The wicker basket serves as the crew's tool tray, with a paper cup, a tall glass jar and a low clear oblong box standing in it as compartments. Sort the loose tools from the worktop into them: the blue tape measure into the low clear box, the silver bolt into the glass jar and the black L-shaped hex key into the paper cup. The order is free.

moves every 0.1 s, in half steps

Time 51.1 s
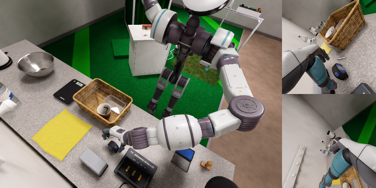C552 R472552447452530417426538556119t521486652i530630654m506630655e493549581 L482703321472594479574506433090t521497654i530387654m506387654e619613324

L498518506
L498528508500502500500
L498534508
L498538506
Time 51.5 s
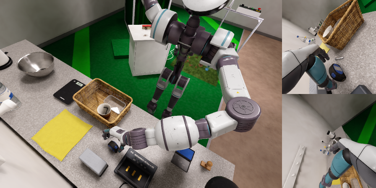C552 R472552447452530417426538556119t521486652i530630654m506630655e493549581 L482708323472594479573506432090t521497654i530387654m506387654e617616324

L498538502
L500540500
L500536500
L500530502500502500500
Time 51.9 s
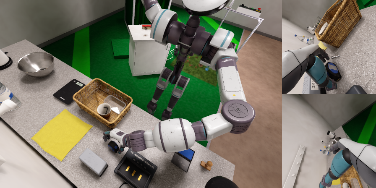C552 R472552447452530417426538556119t521486652i530630654m506630655e493549581 L481716323472594479573506432090t521497654i530387654m506387654e616621325

L500522502
L500514500
L500508500
hold
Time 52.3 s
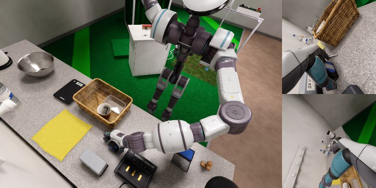C552 R472552447452530417426538556119t521486652i530630654m506630655e493549581 L481720323472594479573506432090t521497654i530387654m506387654e616624325

hold
Li500503500m500502500
Lt500496500i500506500m500505500
Li500507500m500505500
Li500506500m500505500
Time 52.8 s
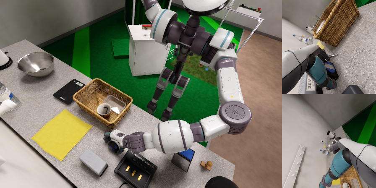C552 R472552447452530417426538556119t521486652i530630654m506630655e493549581 L481720323472594479573506432081t522494654i530393654m506391655e616624325

Lt500497500i500506500m500505500
Lt500497500i500506500m500505500
Lt500496500i500506500m500505500
Lt500496500i500505500m500505500
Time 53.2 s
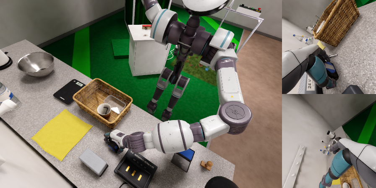C552 R472552447452530417426538556119t521486652i530630654m506630655e493549581 L481720323472594479573506432072t521491653i530400654m506397655e616624325

Lt500501500i500499500m500505500
Lm500505500
Lm500505500
Lm500505500
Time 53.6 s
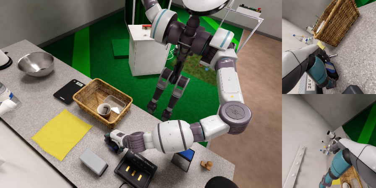C552 R472552447452530417426538556119t521486652i530630654m506630655e493549581 L481720323472594479573506432071t521492653i530399654m506403655e616624325

Lt500494500i500504500m500501499
Lt501483500i500510500m500503499
Lt501474498i500516499m500506498
Lt501474497i500516498m500509498
Lt501473497i500518498m500511498
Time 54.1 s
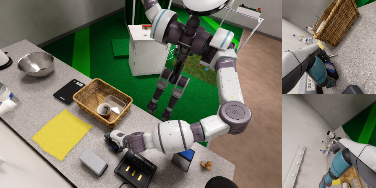C552 R472552447452530417426538556119t521486652i530630654m506630655e493549581 L481720323472594479573506432066t521489654i530401655m506403654e616624325

L500498500
L500496500i499518497
L500490500
L500484500
L500472500
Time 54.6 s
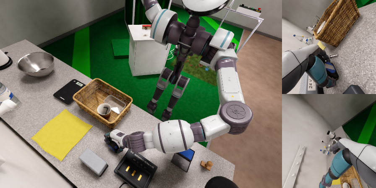C552 R472552447452530417426538556119t521486652i530630654m506630655e493549581 L481718323472594479573506432066t522489654i529402655m505404654e616623325

L500462502
L500450500
L500446500
L500448500
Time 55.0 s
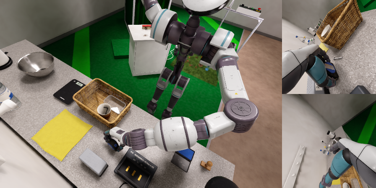C552 R472552447452530417426538556119t521486652i530630654m506630655e493549581 L481709323472594479573506432066t522489654i529402655m505404654e617617324

L500450500
L500464500
L500478500
L500492502
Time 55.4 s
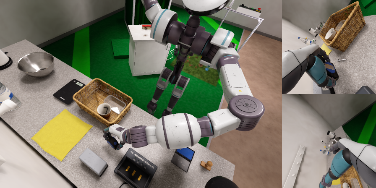C552 R472552447452530417426538556119t521486652i530630654m506630655e493549581 L481701323472594479573506432066t522489654i529402655m505404654e618612324

hold
L500498500
hold
L502496500
L500488502
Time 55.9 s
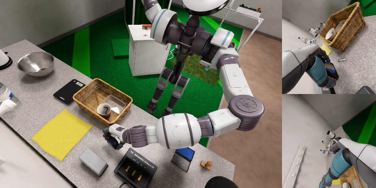C552 R472552447452530417426538556119t521486652i530630654m506630655e493549581 L481701323472594479573506432066t522489654i529402655m505404654e618612324

L500476506500498500500
L498458516500496500500
L497442528
L495432544500496500500
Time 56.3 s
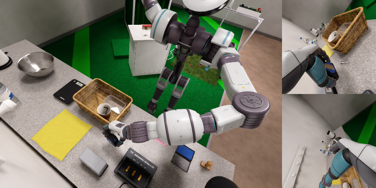C552 R472552446452530417426538556119t521486652i530630654m506630655e493549581 L481693326473594479574506433066t522489654i529402655m505404654e619604325

L494428558500494500500
L494434570
L492444580500496500500
L490456586500496500500
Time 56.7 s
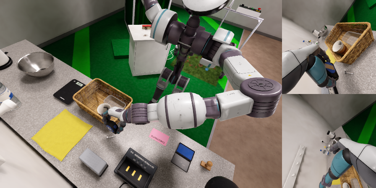C552 R472552447452530417426538556119t521486652i530630654m506630655e493549581 L480680340473594477576506436066t522489654i529402655m505404654e617587328

L489460592500496500500
L489466598500494500500
L489472602500494500500
L491480602500496500500
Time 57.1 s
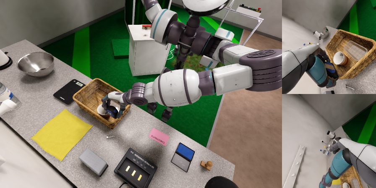C552 R472552446452530417426538556119t521486652i530630654m506630655e494548581 L478673360474594476579506439066t522489654i529402655m505404654e606563340

L491490600502496500500
L491498598502496498500
L491506594500496498500e409416617
L493518590498496500500e415440606
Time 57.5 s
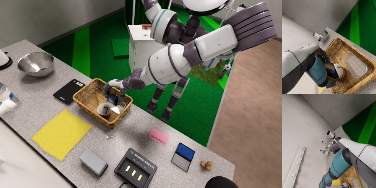C552 R472552447452530418427538556119t521486652i530630654m506630655e494548581 L476673381475594476581506442066t522489654i529402654m505404654e588543362

L492530582498496500500e424470584
L494538564500496500500e436492560
L497542548500496500500t500473496e447510536
L499536528e466516515
